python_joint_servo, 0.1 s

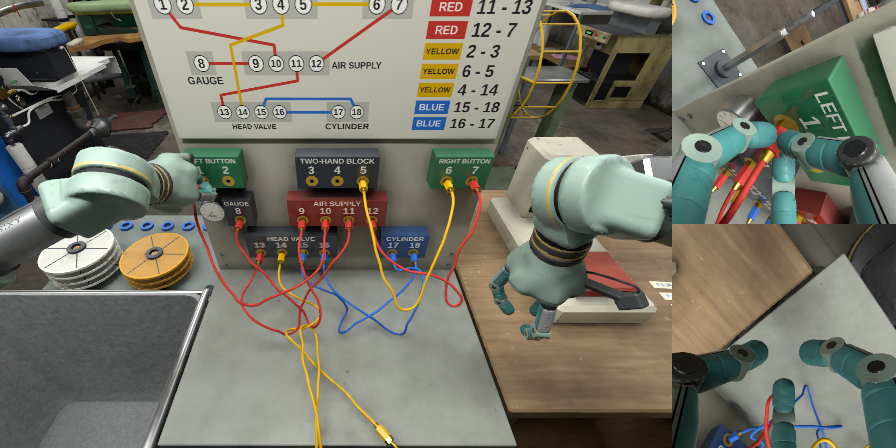R joints 83 57 -76 126 134 -132 6, 403 -290 1100, 5 -13 -99, -33 93 -14, 28, tips 0 -22 147, 19 11 147, -19 11 147. L joints 68 51 -58 117 61 -92 -95, 631 263 1192, 85 -1 -53, 53 -1 85, 4, tips 0 3 142, 12 -8 146, -11 -7 145. Torso joints 490. Base. Head 0 40. Camera 106 0 1535, 76 0 -65, 0 -100 0
right.servo_j([1.444, 0.987, -1.334, 2.200, 2.338, -2.298, 0.111])
right.gripper.move(0.028)
right.move_thumb(0.000, -0.022, 0.147)
right.move_index(0.019, 0.011, 0.147)
right.move_middle(-0.019, 0.011, 0.147)
left.servo_j([1.178, 0.886, -1.020, 2.046, 1.071, -1.607, -1.652])
left.gripper.move(0.004)
left.move_thumb(0.000, 0.003, 0.142)
left.move_index(0.012, -0.008, 0.146)
left.move_middle(-0.011, -0.007, 0.145)
torso.move(0.490)
base.move(0.000, 0.000, 0.000)
head.move(0.002, 0.703)

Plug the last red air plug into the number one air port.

right.servo_j([1.442, 0.985, -1.333, 2.195, 2.337, -2.299, 0.109])
left.servo_j([1.189, 0.871, -1.018, 2.003, 1.067, -1.592, -1.676])
left.gripper.move(0.025)
left.move_thumb(0.000, -0.014, 0.129)
left.move_index(-0.021, 0.012, 0.117)
left.move_middle(0.021, 0.012, 0.117)
